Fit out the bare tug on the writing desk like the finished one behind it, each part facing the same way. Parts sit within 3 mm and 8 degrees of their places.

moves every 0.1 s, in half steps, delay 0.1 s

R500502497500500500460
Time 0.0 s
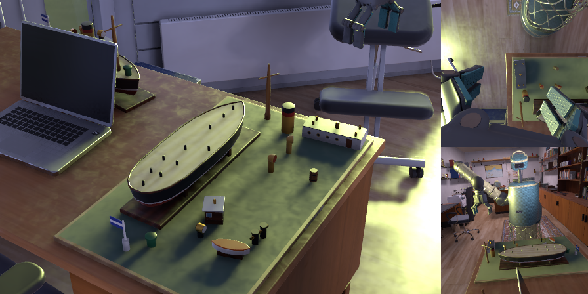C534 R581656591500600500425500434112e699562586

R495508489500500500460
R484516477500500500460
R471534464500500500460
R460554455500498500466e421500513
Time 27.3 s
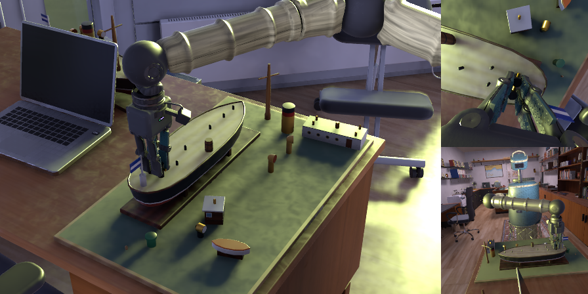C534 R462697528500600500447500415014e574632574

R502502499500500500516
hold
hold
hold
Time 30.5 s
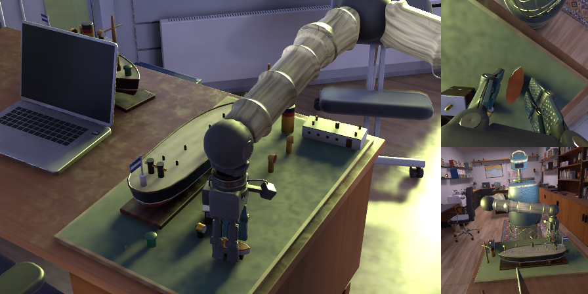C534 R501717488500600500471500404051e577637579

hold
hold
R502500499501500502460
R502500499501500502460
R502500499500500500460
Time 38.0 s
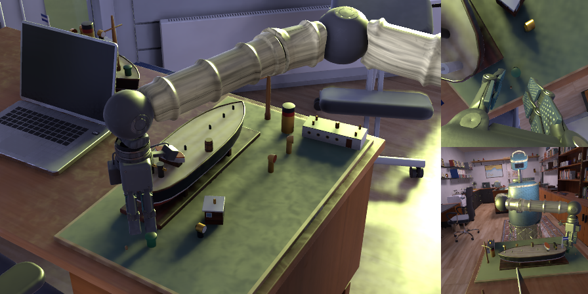C534 R457707495501600500522500402047e561640556

hold
hold
hold
R500516500501498502500
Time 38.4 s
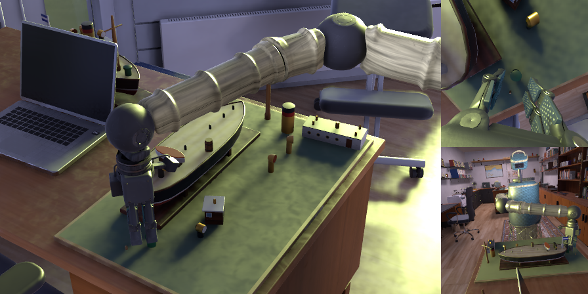C534 R457711495500600500522500402047e561642556

R500532500
R502534499
R503524500e496528498
R502512499
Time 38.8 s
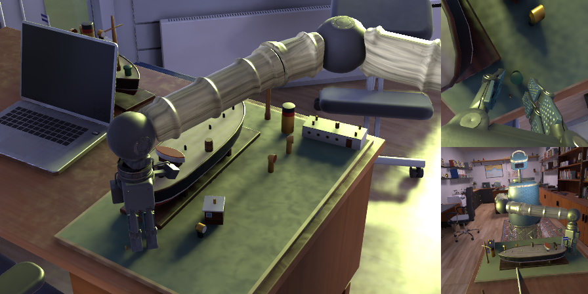C534 R457716495500600500523500403047e561644556

hold
hold
R502502499500500500460
R503502500500500500460
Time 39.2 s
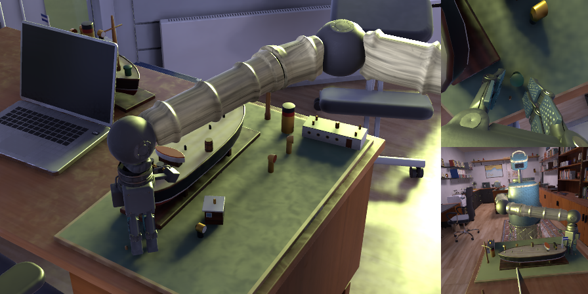C534 R457718495500600500523500403047e561646556

R502500499500500500460
R502500499500500500466
hold
hold
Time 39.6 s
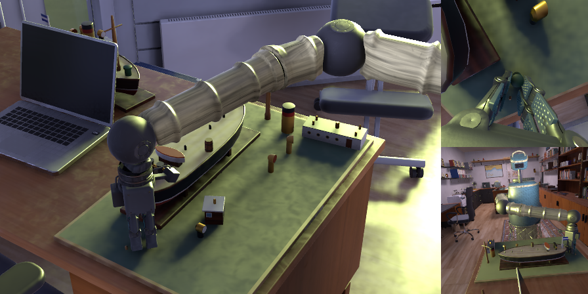C534 R457718495500600500523500403022e561646556

hold
hold
R502480499
R503456500
R505428506500502500500e507474507
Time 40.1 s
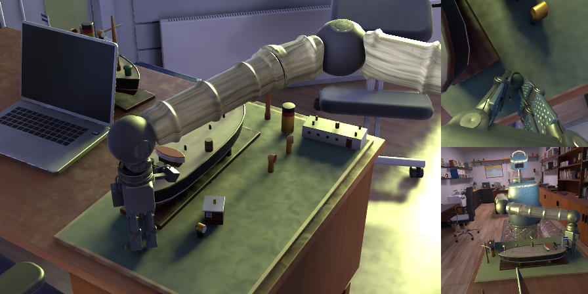C534 R457715495500600500523500403022e561643556

R508412514e511468512
R511402519500504500500e511458512
R511396519e513458511
R511400522500504500500e511458509
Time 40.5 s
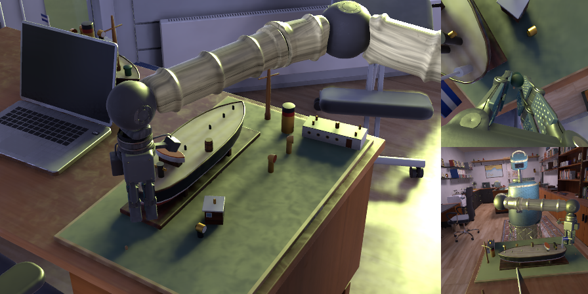C534 R458698498500600500521500402022e563635559

R513410525499504498500e515460511
R517436537499506498500e521474522
R523464550500508500500e526490536
R532488571502510499500e535502551
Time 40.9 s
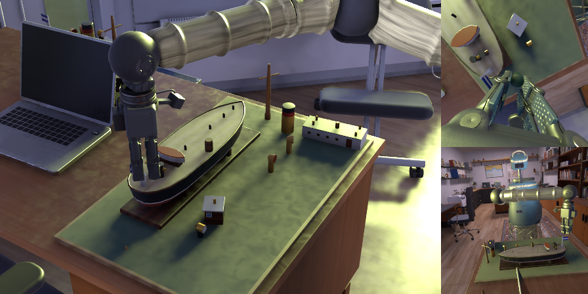C534 R462679506500600500517500401022e569624565

R540498587502514499500e540512562
R543506594500514500500e548514569
R542512596500514500500e550514565
R543516597499516498500e550516563
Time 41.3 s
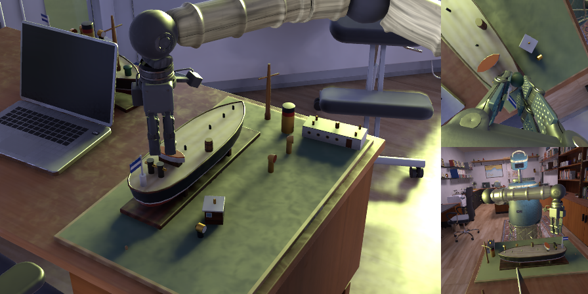C534 R469678522499600500509500400022e577624576

R542518596499516498500e549520558
R543518594500514500500e550520555
R543518594502514499500e552520551
R543516594502514499500e552518549
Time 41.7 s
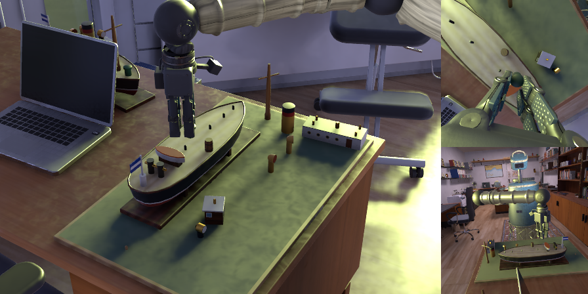C534 R478682543500600500497500400022e590626590

R542516596500514500500e550520545
R542518596500514500500e550520543
R543518597500516500500e551520540
R543516594500516500500e549520536
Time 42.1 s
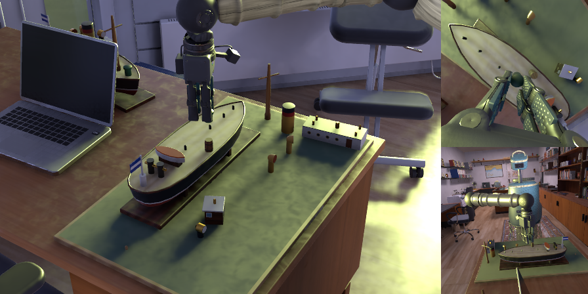C534 R487685564500600500487500401022e603628601

R543518594502514499500e546524533
R541518591502514499500e543522528
R539518585500514500500e538520525
R530520562500510500500e524520517
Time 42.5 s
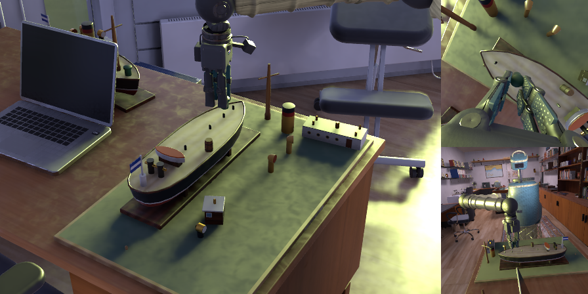C534 R496689585500600500476500403022e615631609

R518522539e511522509
R507516517502502499500
hold
hold
